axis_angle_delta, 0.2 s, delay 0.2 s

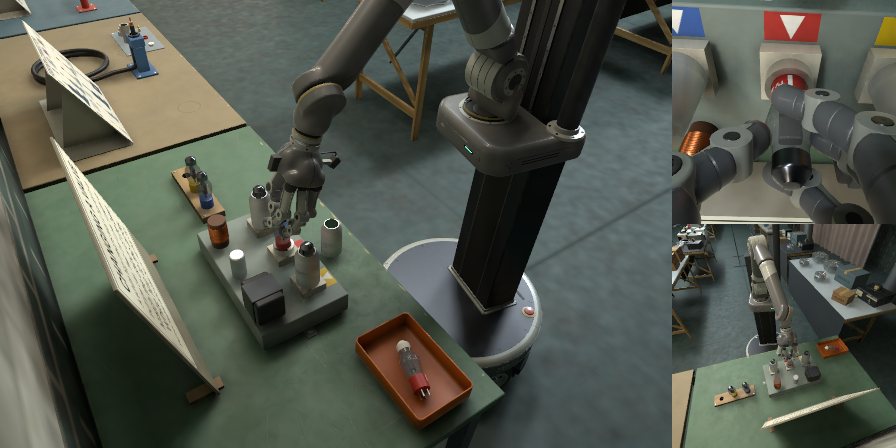R 671 169 150, 34 8 -94, -19 98 1, 28, tips 0 -21 175, 30 0 177, 0 30 179, -30 -5 173. Base. Camera 874 965 880, -28 -68 -67, -93 37 1

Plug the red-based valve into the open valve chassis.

position: -0.1 0.0 -1.7; rotation: -0.22 0.97 -0.09 0.6; gripper: 1.3; thumb: 0.0 2.3 -1.0; index: 0.0 -0.9 -0.5; middle: 0.0 -2.3 -0.5; ring: 0.0 -0.1 -0.1
base: 0.0 0.0 0.0
